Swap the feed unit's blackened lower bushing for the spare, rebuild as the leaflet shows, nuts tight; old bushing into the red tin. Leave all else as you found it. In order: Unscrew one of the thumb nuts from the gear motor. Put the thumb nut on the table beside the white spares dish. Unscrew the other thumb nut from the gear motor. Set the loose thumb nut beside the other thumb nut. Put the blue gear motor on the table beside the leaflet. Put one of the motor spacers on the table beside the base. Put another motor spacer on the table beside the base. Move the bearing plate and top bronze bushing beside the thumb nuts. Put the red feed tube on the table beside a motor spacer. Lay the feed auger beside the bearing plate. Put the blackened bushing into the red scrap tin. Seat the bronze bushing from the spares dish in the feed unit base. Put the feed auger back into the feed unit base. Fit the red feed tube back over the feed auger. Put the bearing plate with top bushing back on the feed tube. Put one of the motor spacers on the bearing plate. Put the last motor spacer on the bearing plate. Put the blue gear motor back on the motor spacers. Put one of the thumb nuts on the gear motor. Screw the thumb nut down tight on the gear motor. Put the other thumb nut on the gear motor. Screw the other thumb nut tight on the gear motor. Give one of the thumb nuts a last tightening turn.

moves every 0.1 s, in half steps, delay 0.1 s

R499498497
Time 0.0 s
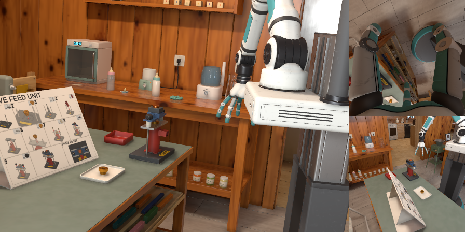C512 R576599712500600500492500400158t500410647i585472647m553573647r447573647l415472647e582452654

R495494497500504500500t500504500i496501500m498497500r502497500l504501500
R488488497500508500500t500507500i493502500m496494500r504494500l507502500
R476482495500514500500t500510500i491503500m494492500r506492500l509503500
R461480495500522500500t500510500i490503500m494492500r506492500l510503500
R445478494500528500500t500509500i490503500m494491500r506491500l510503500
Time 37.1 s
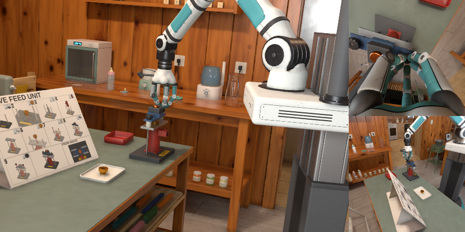C512 R494590704500600500592500538016t500484646i515495647m510513647r491513647l485495647e545461647

R503498499502600501500
R503504499500562500500
R503512499500514500500
R501510498500460500500
R502506496500416500500
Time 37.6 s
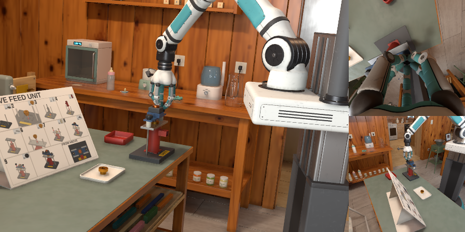C512 R493591705500600500599500487016t500484646i514497646m510513647r490514647l484495647e545461648

R503504495500396500500i501497501r500499500
R504504495500392500500l500501499
R504504497498392499500i501496501
R504504497498392499500
R504504497500392500500i502496501l501501499
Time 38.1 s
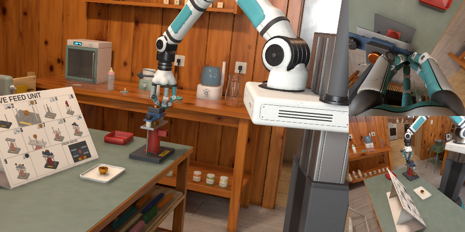C512 R493591705499600500569500572016t500484646i514497646m510513647r490513647l484495647e545461648

R504504497500392500500i502495501r501500499
R502504496501392498500i502495502
R502504496501392498500
R503504495499392497500l502502499
R504504495498392499500t500499500
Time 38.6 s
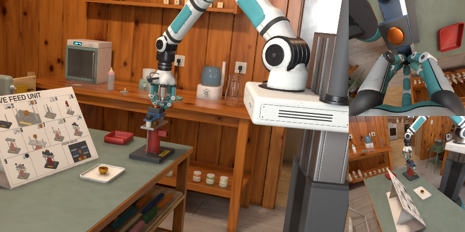C512 R493591705499600501478499598016t500484646i514496646m510513647r491513646l484494647e545461647

R504504497500392500500i503495503l503502499
R504504497500392500500
R504506497501392498500i503495503
R505506498501392498500l504502499
R505506498501390498500
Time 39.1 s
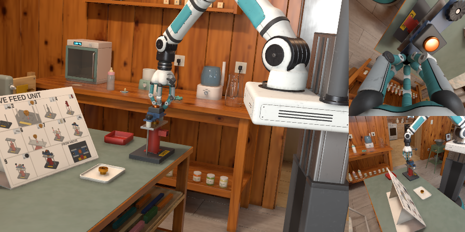C512 R493591704499600500407499536016t500484646i514495646m510513647r491513646l484495647e545461648

R505506498501390498500
R504506497500392500500i503495503
R504506497500392500500l504501498
R504508500502392501500i504494503
R503508499502392501500
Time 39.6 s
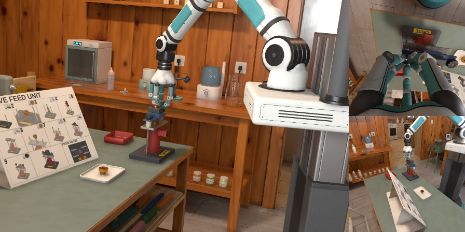C512 R493590704500600500419500441016t500484646i515495647m510513647r491513646l485495647e545461647

R503508499500396500500
R503508499500432500500l503500498
R503508499500472500500
Ri503495502
hold
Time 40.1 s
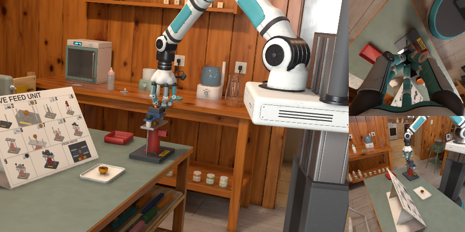C512 R493590704500600500466500406016t500484646i516495647m510513647r491513646l486496646e545461647

Rt500499500i504495502m501501500r499502501l500499499
R503502499t500495500i508494501m503504500r496504500l496498499
R503494499t500492500i513492501m505507500r494507500l491497499
Rt500491500i514494500m505508500r494507500l489497500
Ri505501499l492498501
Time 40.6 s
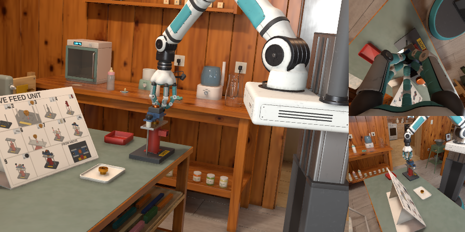C512 R493590704500600500466500406030t500476646i526488648m513518646r486518646l479493645e545461647

R504504497i500503499m502503500l495499502
R503512499i497504499
R503516499
R503514499
hold
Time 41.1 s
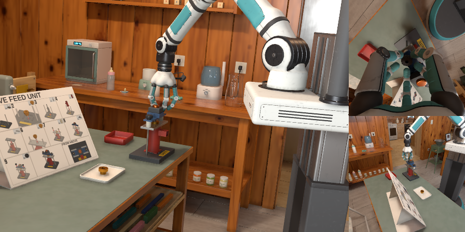C512 R494593704500600500466500406037t500473646i525492646m515521646r484521646l474492647e545462648

hold
Rt500501500i499500500m499499500r501500500l502500500
Rt500505500i496501500m497497500r503497500l505501500
Rt500508500i493502500m495494500r505494500l508502500
Rt500510500i490503500m494492500r507492500l510503500
R501498498t500511500i489504500m494491500r507491500l511504500
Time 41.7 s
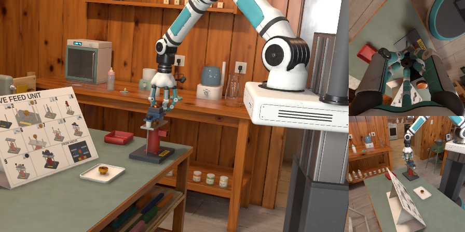C512 R494593704500600500466500406027t500479647i521493647m512518647r487517647l479493647e545462648

Rt500504497i494502496m496495496r504495496l507503495
Rt500510492i486505490m491488489r509487489l515505489
Rt500515488i479507484m487482483r513481483l521507483
Rt500510494i486504491m492488491r508487491l515505491
Rt500509495i488504493m493490493r507489493l513505492
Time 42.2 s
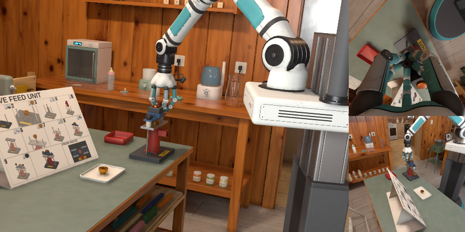C512 R493594704500600500466500406022t500481646i519494646m511515645r489515645l482493646e544462648

Rm493490494l513506493
hold
hold
R503494499
R503490499
hold
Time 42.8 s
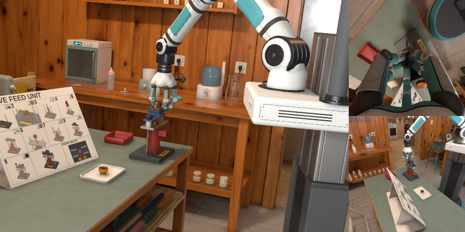C512 R494593704500600500466500406023t500480646i519494646m511516645r489516646l481493646e545462648

hold
hold
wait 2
R501488498
R502478496
R502462496502504501500
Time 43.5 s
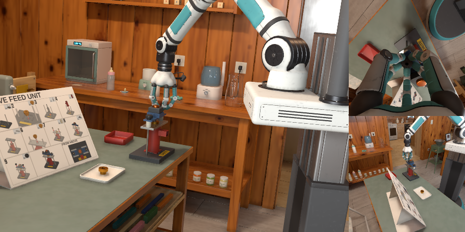C512 R494590704500600500466500406023t500480646i519494646m511516645r489516646l481493646e545461647

R501450494502510501500i487503493r506488493
R496442480500516500500
R491444463498520499500
R482460440500524500500
R475478422500528500500
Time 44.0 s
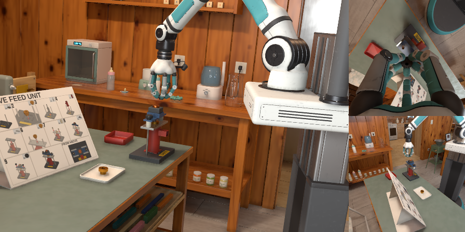C512 R491578697500600500452500412023t500480646i519493646m511516645r488516646l481493646e549453639

R471496407500532500500t500510495i486504492m492489493r507487492l514506492
R470512399500534500500t500512494i484505491m491487492r508485491l516507491
R468524399498534499500t500513493i482506489m490485490r510483489l518508489
R469532401497532501500t500514492m490484489r510483488l519508487
R470536404499532502500
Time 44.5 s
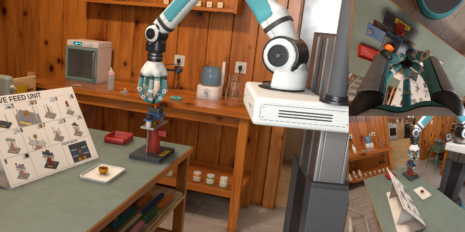C512 R482582671500600500428500431023t500481645i518494645m511516645r488515646l482493646e545450629

R472540405500534500500l519508488
R472542405500534500500
R471544407497534501500
R470546408499534502500
R472550409499534502500
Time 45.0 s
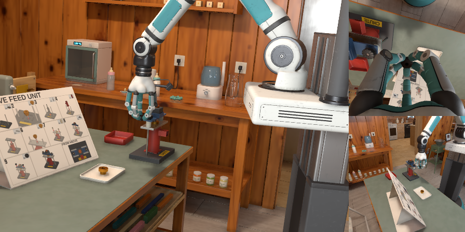C512 R474594645500600501410501457022t500481645i519494645m511516645r488515645l482494645e536454621

R472550409499534502500
R471552411499534502500
R471552411497534501500
R473554412497534501500
R474556415499534502500
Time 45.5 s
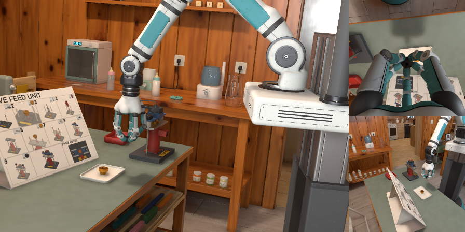C512 R465609621500600500401500488022t500481645i519494645m511515645r488515645l482494645e524463611

R474556415499534502500
R474556415499534502500
R473558416499532502500
R476556424499530502500
R480550435497528501500
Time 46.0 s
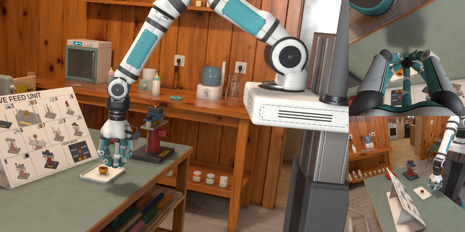C512 R458625598500600501402500518022t500481645i519494645m511515645r488515645l482494645e513476599

R484538450497522501500i481505489
R489530464500516500500
R493522477500512500500
R498516486499508502500
R499508493499504502500
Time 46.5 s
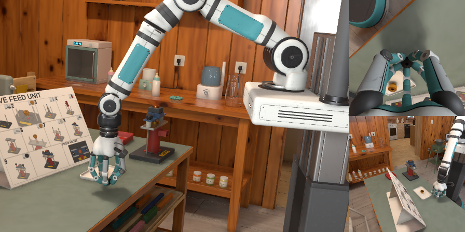C512 R455633589500600501405500533022t500481645i518493645m511515645r488515645l482494645e509484593

R500506496
hold
hold
hold
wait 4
R503498504500502500500
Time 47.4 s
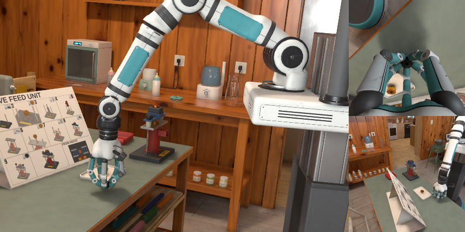C512 R454634588500600501406500533022t500481645i518493645m511515645r488515645l482494645e508485593

hold
R503504504
R501508503
R501510503i481506488m490485490r509482489l518508489
R502508501
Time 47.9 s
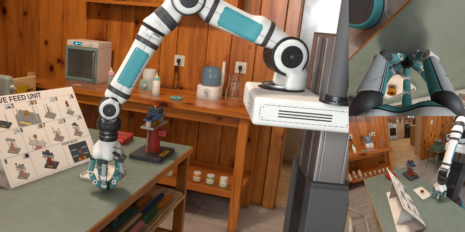C512 R454636588500600501406500534022t500481645i518493645m511515645r488515645l482494645e508486593

R502506501
R502502501t500511494i486505492m492488493r507486492l514506492
Rt500504499i495501498m497496498r503495498l505502498
Rt500499500i500499500m501500500r501500500l500500499
Ri501499500m501500500r500500499l500500499
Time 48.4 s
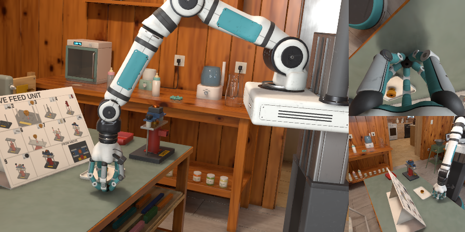C512 R454637588500600501406500534025t500479646i520493646m512517646r488517646l480493646e507487593

Rt500499499m501500499r500500499l500500499
Ri500500499m500501499r499500499l500500499
Rt500498500i501500500m501501500r499501500l499500500
Ri501500500m501501500r499501500l498500500
Rt500499500r499501500
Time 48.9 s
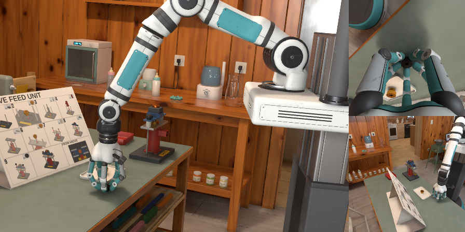C512 R454637588500600501406500534029t500477646i521493646m513518645r487518646l479492646e507487593

Rl499500500
Rt500499500i501500500m501501500r499501500l499500500
Rt500498501i502500501m501502501r499502501l498500501
hold
Ri502499501m501502501
hold
R503500504
R502500505i501500500
hold
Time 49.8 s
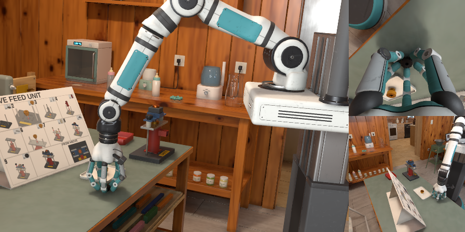C512 R454637589500600501406500534034t500475647i524492647m514520646r485520646l476492646e507487593

hold
hold
R502488501
R502478501t500502500i498501500m500499500r501499500l501500500
R503470504498502499500t500505500i495502500m498496500r503496500l505501500
R504466506498504499500
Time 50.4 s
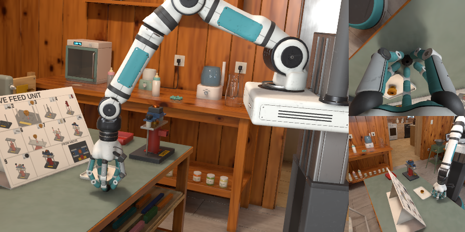C512 R454633589500600500406500534031t500477647i523493647m514519646r486519647l477493647e508484593

R507466519500512500500t500505500i495501500m497496500r503496500l505502500
R511466532500520500500t500505500i495501500m497496500r503496500l505502500
R517462548500526500500i496501500
R522458561500532500500t500502499i497501499m498498499r502497499l503501499
R525456567500536500500t500507497i490504495m494492495r507491495l510503495
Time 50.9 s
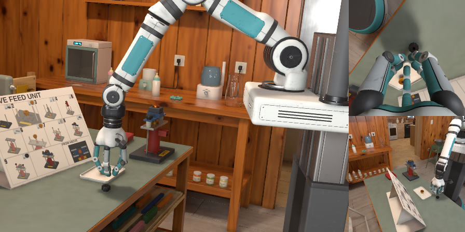C512 R458624598500600500415500552018t500484646i516495647m511514646r490514647l484495647e513475599

R525458569500536500500t500501500i499500500m499500500r501500500l501500500
R524458571500536500500t500504498i493502497m496495497r504495497l507502497
R526458572500538500500t500497501i503499502m502502502r497503502l497499502
R526460572500538500500
R526460572500536500500t500497502i504499502l496499502
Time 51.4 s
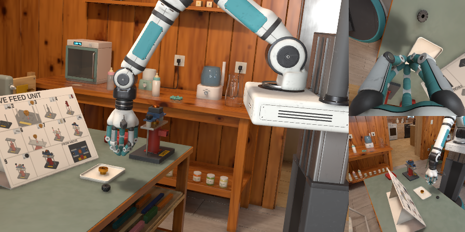C512 R464613617500600500438500578013t500485646i513496646m509512645r492511646l487496646e521465610

R525460574501536498500
R525460574501536498500m500501501
R525462574500536500500
R526462572500536500500
R526462572501538498500
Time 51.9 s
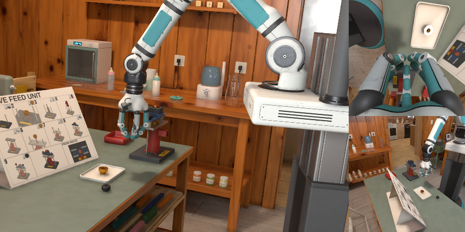C512 R471603637500600499467501595016t500484647i515495647m510513647r490513646l485495647e529459619

R526462572503538499500
R526464572502536501500
R526464572500536500500
R525466574500536500500
R525466574500536500500
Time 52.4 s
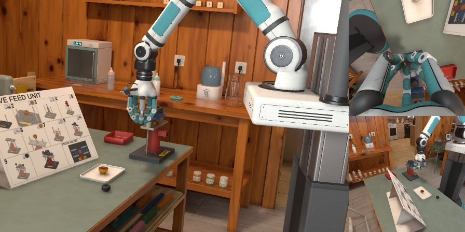C512 R477593657499600500502500600016t500484647i515495647m510513647r490513646l485495647e538454626

R524470567501534498500
R521474559501528498500
R518482546500522500500
R514488536502518501500
R510492525503512499500
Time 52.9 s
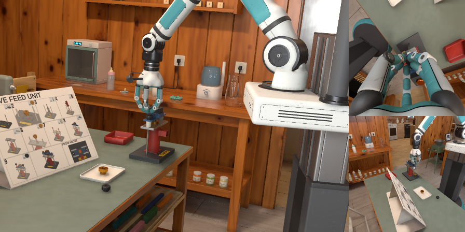C512 R482588671500600500527500596016t500484647i515495647m510513647r490513646l485495647e542453631

R507494517500508500500
R505500509500506500500
R504502506
hold
hold
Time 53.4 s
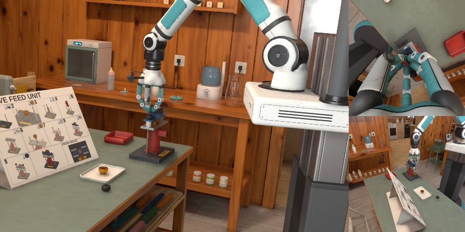C512 R483588674500600500531500595016t500484647i515495647m510513647r490513646l485495647e542453632

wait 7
R502498496
hold
hold
hold
R502498501500544500500
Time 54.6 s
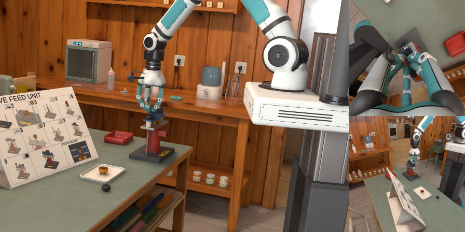C512 R483588674500600500531500595016t500484647i515495647m510513647r490513646l485495647e542453632

R502498501500588500500
R503500499500604500500
R503500499500600500500
R501506498500568500500
R501512498500528500500
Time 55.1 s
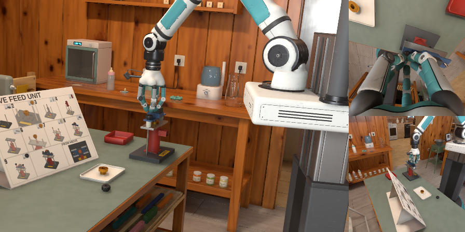C512 R483589674500600500590500543016t500484647i515495647m510513647r490513646l485495647e542454632

R501518498
R501520498
R501518498
R503514499499498502500
R505514498500466500500r501500500
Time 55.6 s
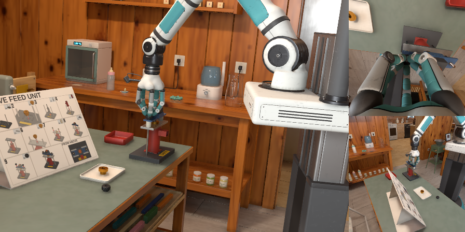C512 R482592674499600500590500543017t500484647i514496645m509513647r490513647l484495647e540456633

R505514498500422500500i502498502l501500500
R504514497498398499500
R505514498499394497500m500499500
R504514500501392498500r502500500
R505514498500392500500i503497503
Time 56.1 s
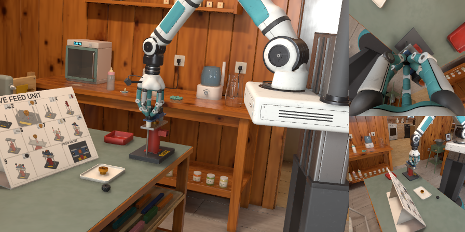C512 R482592674499600500527500596017t500484647i514496645m509513647r490513647l484494647e540456633

R504514500498392499500
R504514500499392497500
R504514500501392498500i504496503
R505514498501392498500l501502500
R505514498501392498500
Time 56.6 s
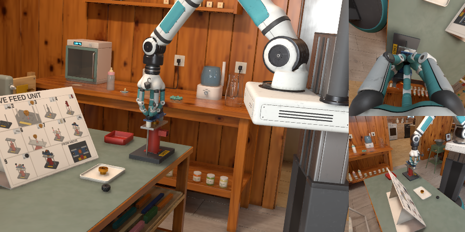C512 R482592673499600500435500576016t500484647i514496646m509513647r491513647l484494647e540456633

R504514500500392500500i505496504
R504516500500392500500l501503499
R504516500501394498500r499500500
R504516500501392498500l501503499
R504516500500392500500i506495504
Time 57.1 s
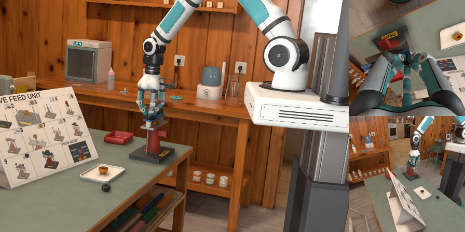C512 R482592673500600499403500478016t500484647i514496646m509513647r491513647l484494647e540456634

R504516502502392501500l502503499
R502516501502392501500i507495505
R503516499500392500500r500499500
R502516501500392500500i507494505
R503516499502392501500i508494505
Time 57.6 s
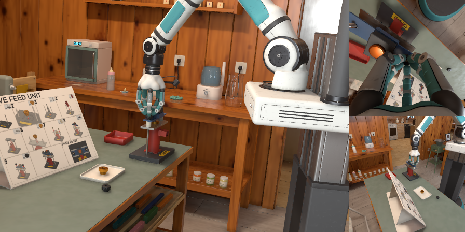C512 R482592673500600499456499410016t500484647i514496646m509513647r490513647l484495647e540456634

R503516499502392501500
R503516499500394500500l503503499
R503516499500424500500i509493506
R503516499499466502500
Ri509492506
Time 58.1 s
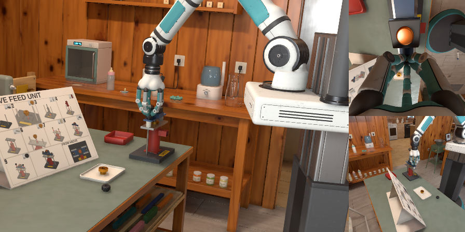C512 R482592674500600501527501404016t500484647i514496646m509513647r491513647l484495647e540455633

Rr500499499l503503498
Ri510492506
R503508499
R503496499498500499500i511491506
R503492499498530499500
R502494501499572502500i506496502l501500499
R503496499499598502500i495504497l498498501
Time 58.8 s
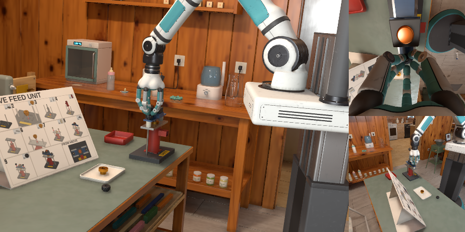C512 R482591673500600500511500401016t500484647i523488651m509513647r490513646l487498646e541455633

R503496499500606500500i493506496
R503498499500606500500i494505496l498498501
R503498499500606500500
R503498499500606500500
R502498501500604500500i499501500
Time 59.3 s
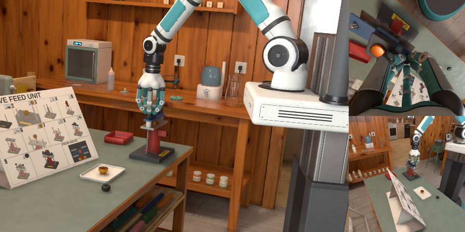C512 R483590673500600500418500443016t500484647i516494647m509513647r490513646l485495647e541455633

R502500501500604500500
R502500501500606500500
R501498498500606500500
R501498498500606500500
R503498499500606500500
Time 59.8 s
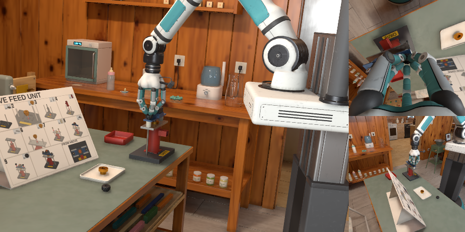C512 R482590673500600500404500527016t500484647i515495647m509513647r490513646l485495647e541455633

R503500499500606500500
R503500499499606502500
R502498501499604502500
R502498501500604500500
R503498499500606500500
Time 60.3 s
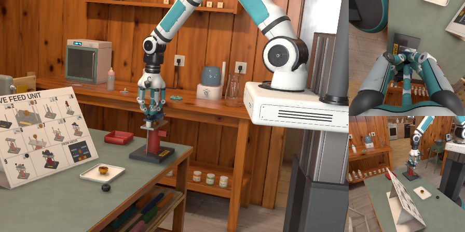C512 R482590674500600500479500598016t500484647i515495647m509513647r490513646l485495647e541455633

R501498498500606500500
R503498499500606500500
R503500499500606500500
R503500499500606500500
R502498501500604500500
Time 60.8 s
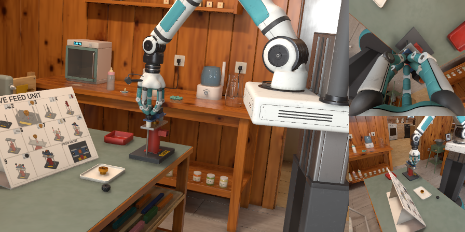C512 R483591673500600500570500571016t500484647i515495647m509513647r490513646l485495647e541455633

R502502501500578500500
R503510499500536500500
R501512498500482500500
R501506498500430500500
R503504499500402500500m501500500
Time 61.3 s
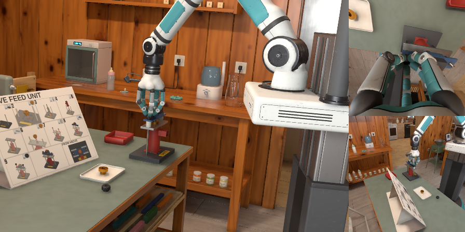C512 R482592674500600500584500554016t500484647i515496647m508513647r490513646l484495647e540456633

R504504497500392500500
R504504497500392500500i500499500
R504504497500392500500i500498500
R504504497500392500500m502499500r500500501
R503504499500392500500
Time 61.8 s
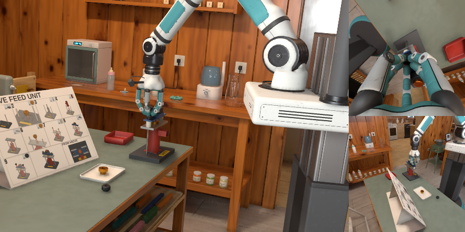C512 R482592674500600500502500600016t500484647i515496646m509513647r490513646l485495646e540455633

R503504499498392499500
R504504500498392499500i501499500r501501500
R503504499500392500500m499501500
R504504497500392500500l500501500
R504504497500392500500
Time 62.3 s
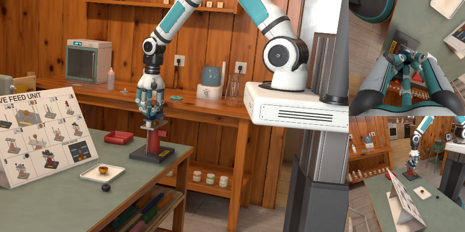C512 R482592674500600500418500557016t500484647i516495646m510512646r490512646l485495646e540455633

R503504499500392500500t500499500r502502500
R503504499500392500500
R503504499500390500500m499500500r503502500
R503504499500390500500
R503504499500392500500i499500501m499500500r501501501
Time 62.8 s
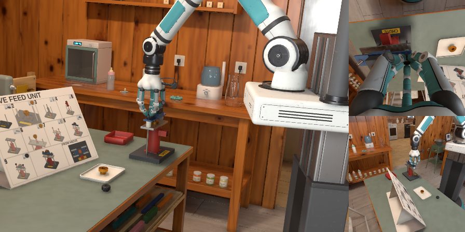C512 R482592674500600500407500463016t500484646i516495646m510513646r492514646l485494646e540455633

R503504499500392500500l500502501
R503504499500392500500
R503506499500392500500
R503506499500392500500r499500500
R504506497500392500500m500499500l499502500
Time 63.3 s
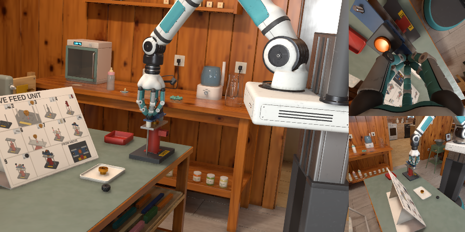C512 R482591674500600500489500401017t500484647i516496647m509514647r492514647l485495647e540455633

R504506497500416500500
R503506499500458500500i499498500
R503506499500486500500r499499500
hold
Ri499498499
